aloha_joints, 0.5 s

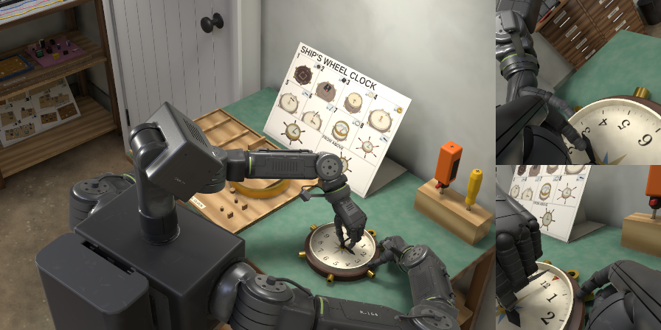R joints 64 55 -85 83 121 -27 0, 576 -188 833, -13 66 -74, 98 20 1, 39, tips 16 4 104, 15 76 106, 5 37 61, -8 34 54, -17 33 49. L joints 76 -2 -85 45 110 -65 -65, 555 -113 852, 0 0 -100, 21 98 0, 8, tips 13 -25 104, 13 -54 105, 6 -37 62, -8 -34 55, -18 -33 50. Torso joints 679. Base. Camera -530 -652 2054, 61 48 -63, 61 -79 -1
[1.325, -0.033, -1.484, 0.778, 1.913, -1.128, -1.133, 0.10, 0.013, -0.025, 0.104, 0.013, -0.054, 0.105, 0.006, -0.037, 0.062, -0.008, -0.034, 0.055, -0.018, -0.033, 0.050, 1.115, 0.952, -1.488, 1.446, 2.119, -0.469, 0.007, 0.49, 0.016, 0.004, 0.104, 0.015, 0.076, 0.106, 0.005, 0.037, 0.061, -0.008, 0.034, 0.054, -0.017, 0.033, 0.049, 0.679, 0.000, 0.000, 0.000]

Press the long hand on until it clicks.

[1.318, -0.045, -1.482, 0.751, 1.914, -1.131, -1.150, 0.10, 0.013, -0.024, 0.104, 0.013, -0.054, 0.105, 0.006, -0.037, 0.061, -0.008, -0.034, 0.055, -0.018, -0.033, 0.050, 1.111, 0.943, -1.493, 1.434, 2.118, -0.473, 0.004, 0.50, 0.013, 0.004, 0.104, 0.013, 0.077, 0.106, 0.005, 0.037, 0.061, -0.008, 0.034, 0.055, -0.017, 0.033, 0.049, 0.679, 0.000, 0.000, 0.000]
